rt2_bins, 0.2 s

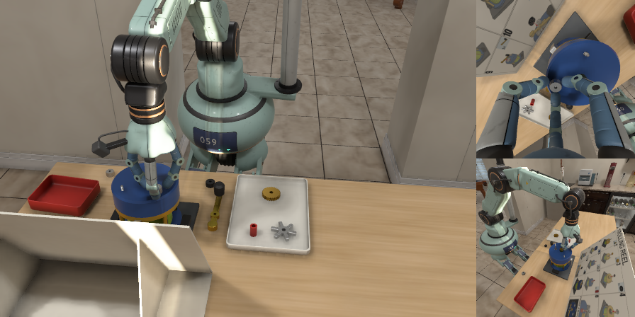R 590 43 147, 0 -1 -100, -96 -29 1, 25, tips 0 -21 147, 18 10 147, -18 10 147. Base. Camera 1197 334 661, -80 -18 -57, -22 98 0

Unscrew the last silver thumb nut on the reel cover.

0 128 128 126 128 128 161 228 128 132 128 124 127 128 132 126 128 128 128 128
